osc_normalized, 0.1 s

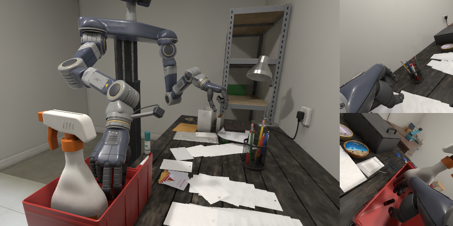R 710 -243 70, 0 0 -100, 86 -50 0, 39, tips 15 20 124, 24 74 125, 7 74 125, -10 40 63, -21 39 58. L 519 257 192, 41 -3 -91, -83 -43 -36, 21, tips 15 -22 125, 15 -72 126, 6 -44 74, -10 -40 66, -22 -39 59. Camera 1085 -314 338, -85 47 -22, 48 88 2

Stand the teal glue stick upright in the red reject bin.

[-0.005, -0.003, 0.122, 0.000, 0.000, 0.000, 0.10, 0.000, 0.000, 0.000, 0.000, 0.000, 0.000, 0.000, 0.000, 0.000, 0.000, 0.000, 0.006, 0.000, 0.002, 0.006, 0.000, 0.000, 0.000, 0.000, 0.000, 0.000, 0.57, 0.000, 0.000, 0.000, 0.000, 0.000, 0.000, 0.000, 0.000, 0.000, 0.000, 0.000, 0.000, 0.000, 0.000, 0.000]
